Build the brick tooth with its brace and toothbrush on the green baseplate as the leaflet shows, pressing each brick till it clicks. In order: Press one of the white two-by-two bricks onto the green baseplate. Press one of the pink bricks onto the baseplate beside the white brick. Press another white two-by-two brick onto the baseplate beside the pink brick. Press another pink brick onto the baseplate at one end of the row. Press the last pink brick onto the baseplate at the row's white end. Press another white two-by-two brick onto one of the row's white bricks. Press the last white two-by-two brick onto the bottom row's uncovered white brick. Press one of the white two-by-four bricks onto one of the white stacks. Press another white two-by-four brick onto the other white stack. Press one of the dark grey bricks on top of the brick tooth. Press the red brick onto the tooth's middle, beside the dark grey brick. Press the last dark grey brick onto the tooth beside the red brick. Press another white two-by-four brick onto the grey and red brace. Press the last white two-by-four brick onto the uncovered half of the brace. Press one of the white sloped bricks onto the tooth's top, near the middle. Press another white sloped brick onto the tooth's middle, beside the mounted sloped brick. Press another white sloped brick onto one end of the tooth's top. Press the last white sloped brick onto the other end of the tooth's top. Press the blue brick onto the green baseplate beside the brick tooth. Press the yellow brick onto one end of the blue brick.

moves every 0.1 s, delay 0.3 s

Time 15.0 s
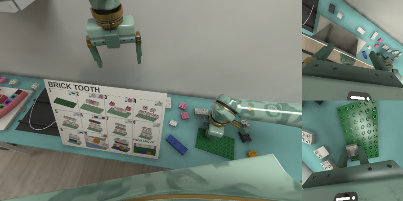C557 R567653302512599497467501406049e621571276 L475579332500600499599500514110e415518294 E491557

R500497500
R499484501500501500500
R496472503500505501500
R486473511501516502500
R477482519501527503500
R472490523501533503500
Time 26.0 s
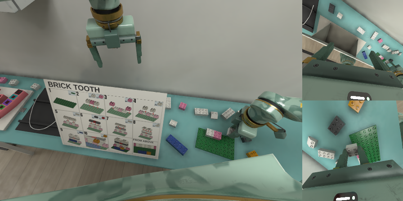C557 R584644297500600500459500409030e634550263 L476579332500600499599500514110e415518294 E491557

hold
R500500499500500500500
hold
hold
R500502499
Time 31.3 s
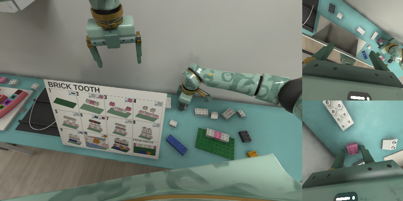C557 R541654338500600500457500410048e596575298 L475579332500600499599500514110e415518294 E491557

hold
R500499500500501500460
R500499500500501500460
R500499499500500500460
hold
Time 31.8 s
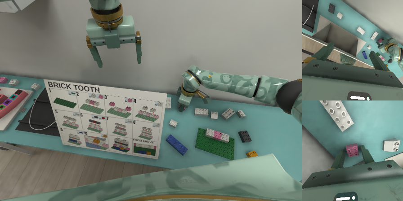C557 R541656338500600500457500410048e596576298 L475579332500600499599500514110e415518294 E491557

R501493498
R503482495
R509474485500498500500
R516473470500497500500
R521478460500496500500
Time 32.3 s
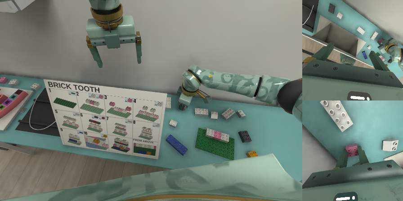C557 R541652337500600501456500410030e598574298 L476579332500600499599500514110e415518294 E491557

R524486454499496500500
R523495455498496500500
R522500458499496500500
R518503465499496500500
R515506471
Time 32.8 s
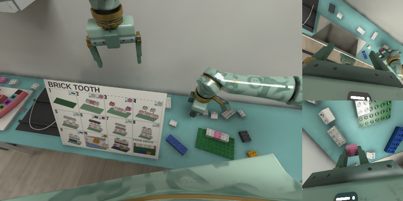C557 R551643318500600501462500407030e614567288 L475579332500600499599500514110e415518294 E491557

R510508480500498499500
R506508488
R503506494500499500500
hold
hold
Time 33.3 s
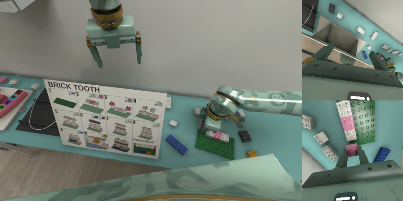C557 R558645305500600501466501406030e620565281 L475579332500600499599500514110e415518294 E491557

hold
R500503500
R500506500500501500500
R500509500
R501511500
R501510499
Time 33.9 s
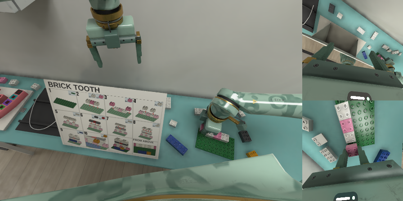C557 R559647304500600500467500406030e621566280 L475579332500600499599500514110e415518294 E491557

R500508499
R500506499
R500505500
R500508500
R500511500
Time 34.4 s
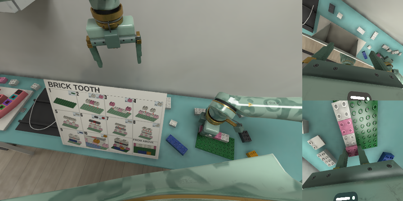C557 R559652304500600500466500406030e620568280 L475579332500600499599500514110e415518294 E491557

R500511500
R500509500
R500505500
R500502500
R500501500
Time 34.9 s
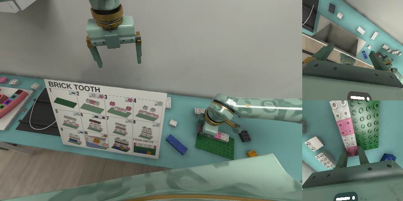C557 R559654305500600500466500406030e620569281 L476579333500600500599500514110e415518295 E491557

hold
hold
hold
R500501500500500500518
hold
hold
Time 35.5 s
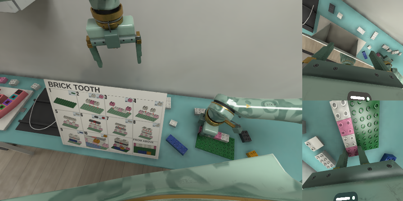C557 R559654305500600500466500406030e619569280 L476579333500600499599500514110e415518294 E491557

hold
R499491499 L496501492500500500460
R499476499 L488504480500500500460
R496461499500496500500 L480508468500500500460
R488451498500491500500 L474511458500500500477
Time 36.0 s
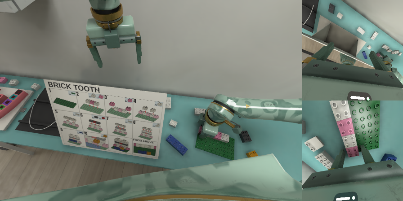C557 R559654304500600500466500406048e619569280 L475579332500600499599500514110e415518294 E491557

R482447497500486500500 L472513453
R479447496500484499500 L471514452500500500500
R477448496500482499500 L472520455
R476448495499482500500 L475530460
R476447496499481500500 L478538463
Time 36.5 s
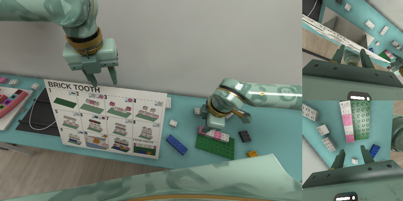C557 R552629304500600501483501401048e620560284 L462586311500600500599500514048e396518284 E491557

R476447497499481499500 L479542465
R476448496500482499500 L481538469
R476447496500482500500 L484530474500500501500
R479452495499483500500 L490519483
R483460496499486500500 L496509492
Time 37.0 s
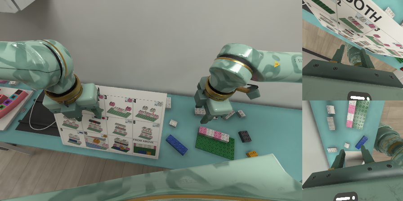C557 R540602302500600501515501401048e612550297 L451604292501600500599500514048e383530275 E491557

R488474498499491500500
R494488499
R498497499500499500500
hold
hold
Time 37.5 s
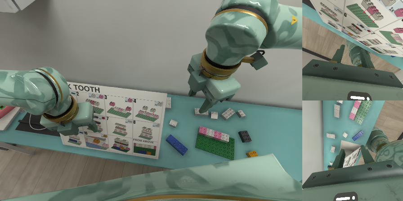C557 R532585300500600500535500406048e603541305 L448609287500600500599500514048e381533273 E491557

B500501500
B501504499
R500499500 B502510498
B502515497
B503520495
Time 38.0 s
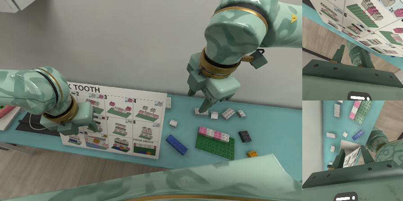C557 R532585300500600500535500406048e603541306 L448609287500600500599500514048e380533273 E491557

B504526494
B505531493
B505535493
B506540492
B507544490
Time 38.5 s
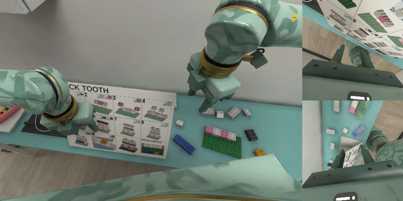C557 R532585300500600500535500406048e603541306 L448609287500600500599500514048e380533273 E491557

B508548489
B509552489
B509556488
B510559487
B510561487
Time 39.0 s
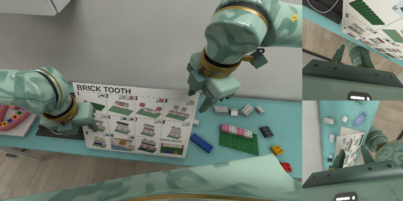C557 R532585300500600500535500406048e603541306 L448609287500600500599500514048e380533273 E491557

B510563486
B511566486
B511568485
B511568485
B512570485
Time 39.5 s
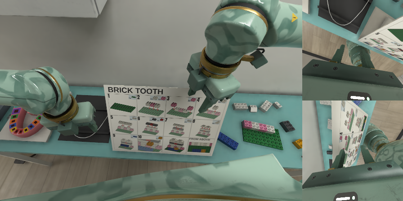C557 R532585301500600500535500406048e603541306 L448609287500600500599500514048e380533273 E491557

B512570485
R500500500 B511570485
B511569485
B511569485
B511567486
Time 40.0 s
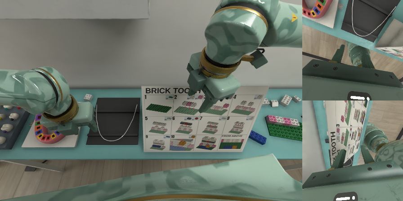C557 R532585300500600500535500406048e604541305 L448609287500600500599500514048e381533273 E491557

B511564486
B511563486
B510562486
B509558488
B509555488
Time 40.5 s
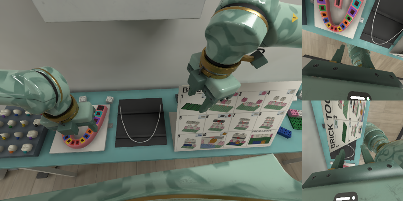C557 R532585300500600500535500406048e606541306 L448609287500600500599500514048e384533272 E491557

B508552489
B507547490
B507543491
B507539491
B506535492
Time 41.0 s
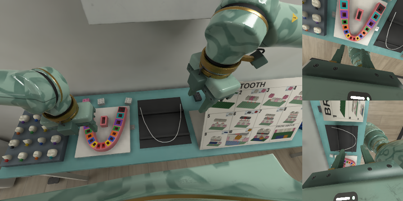C557 R532585300500600500535500406048e604541305 L448609287500600500599500514048e381533273 E491557

B505529494
B504525495
B503519496
B502514497
B501509498
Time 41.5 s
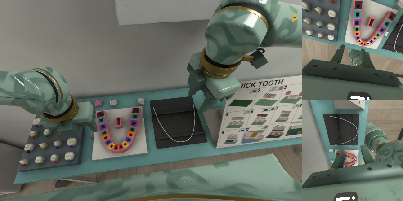C557 R532585300500600500535500406048e604541305 L448609287500600500599500514048e381533273 E491557

hold
hold
hold
hold
hold
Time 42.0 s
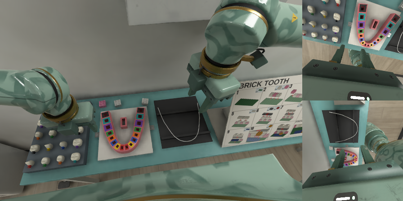C557 R532585300500600500535500406048e603541306 L448609287500600500599500514048e381533273 E491557

L497506512501499500500
L495514525
L493521536502498500500
L492525542503498500500
L491527545504498501500
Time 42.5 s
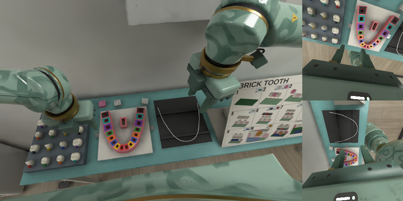C557 R532585300500600500535500406048e603541306 L447612293500600501599500515048e381535274 E491557

L490528546504498501500
L490528545504498500500
L490529545504498500500
L491530545504497501500
L492531544504497501500
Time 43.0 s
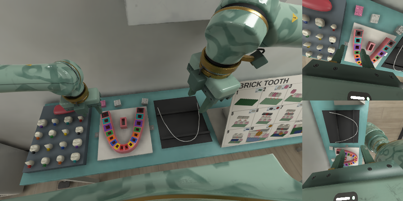C557 R532585300500600500535500406048e603541305 L443626315499600505598500519048e385544278 E491557

L493530540
L493528534503499500500
L495523524503499500500
L497517514
L499508506
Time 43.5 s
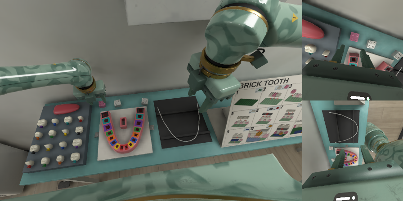C557 R532585300500600500535500406048e603541305 L438642336497600509597501522048e395555284 E491557

L500503502
hold
hold
L500508499
L500516498501501500500
L501519498
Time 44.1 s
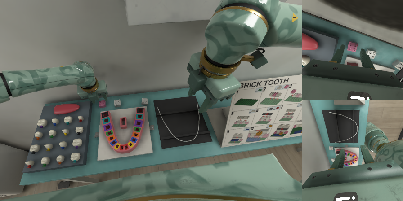C557 R532585300500600500535500406048e603541305 L438647341497599511597500523048e398559285 E491557

L501515500
L500510500500500500500
L500505500500500500460
L500502499500500500460
L500500499500500500460
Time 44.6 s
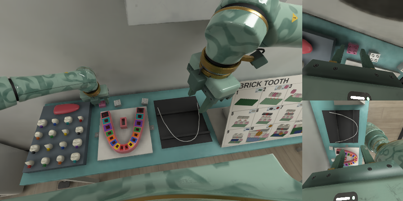C557 R532585300500600500535500406048e603541305 L438654340497599512598500522048e400563285 E491557

hold
R498501500 L500498499
R488507499 L501485497
R476515499500499500500 L501470493
R464525501500497500500 L503458484e480471496
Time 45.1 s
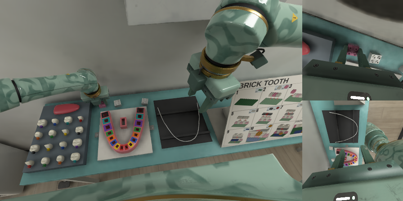C557 R532585300500600500535500406048e603541305 L438655340497599512598500522031e401564285 E491557

R458532504500496500500 L505453475e478467494
R456536508500493500500 L506451469
R458537512501490501500 L507452467
R460539517501486501500 L507453467
R463540522501483501500 L507453467
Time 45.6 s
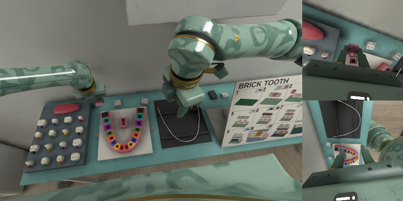C557 R514598302501600499540499409048e585549314 L440635331497599513598500522031e390550281 E491557

R468540528501479501500 L507453466
R473540533500476501500 L508453465
R480539537500474501500e479514498 L508453466
R484539541501471501500e480514497 L508452466
R490538544501469501500 L507452466
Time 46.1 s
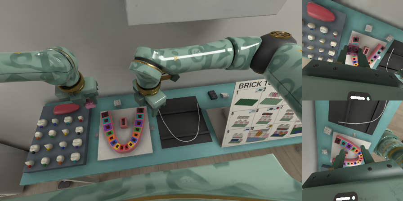C557 R496620315501600499568499426048e567557316 L443610313498599513598500522031e383535275 E491557

R494537544501469501500 L506454467
R498535541501471502500 L506460472
R501530535501476501500 L505470478
R502523526501483501500 L503483488
R502516517501489501500 L501494495500500500500
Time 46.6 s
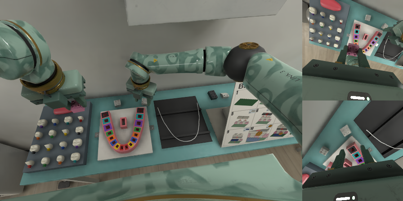C557 R491640336500600499596499471048e556563315 L447587297497599512597500522031e380519269 E491557

R501509509501494501500
hold
hold
hold
hold
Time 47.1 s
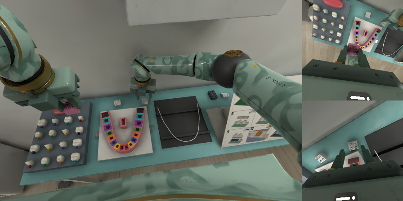C557 R492647344500600500599500489048e551566313 L447583294497599512598500522031e380515268 E491557

R502505501500499500495
R503510502
R502516501
R500518501
R500515500
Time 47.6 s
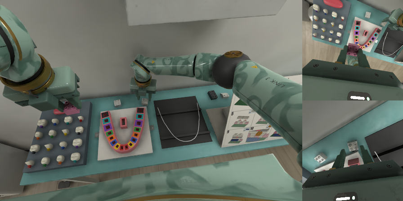C557 R493650345500600500599500490043e551567313 L447583294497599512598500522031e380515268 E491557

R500508500501500500460
R500503500501500500460
R501501499500500500490
R501501499500500500490
R500499500500500500490
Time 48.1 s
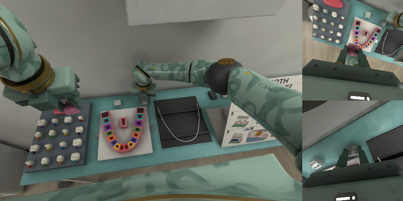C557 R493655345500600500599500490030e549570311 L447583294497599512598500522031e380516268 E491557

R501487500
R502472498
R510459489500502500500
R521456479499505499500e541477510
R533464470499507499500
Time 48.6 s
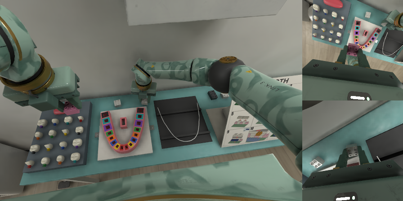C557 R493650345500600501599501490030e552567313 L447583294497599512598500522031e380515268 E491557

R539476464499508500500
R544484461499509500500
R545486461499510499500
R546486463499510499500
R548487464499510499500
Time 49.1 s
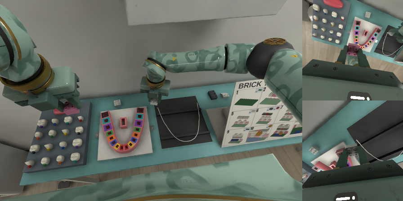C557 R509634330499600501598501478030e577558314 L447583294497599512598500522031e380515268 E491557

R549488465499510500500
R550488466499510499500
R552488469499510499500
R552488472499510499500
R554488477499511500500
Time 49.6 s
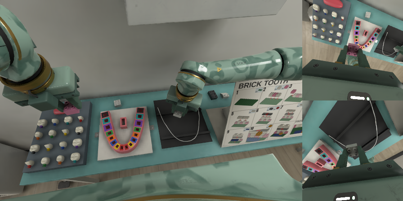C557 R533627311499600501592501461030e603553304 L447583294497599512598500522031e380515268 E491557

R557488481499511500500
R559489485499511499500
R558491486499511499500
R556499484500510499500
R555507479500510499500
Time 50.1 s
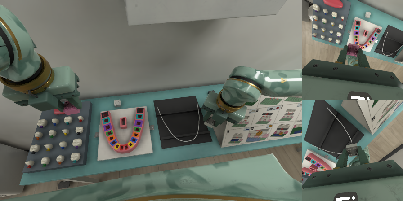C557 R562621300499600500583501444030e628545278 L447583294497599512598500522031e380515268 E491557

R553513474500509499500
R549515471500508500500
R538514476500506500500
R527511483500505500500
R514506491
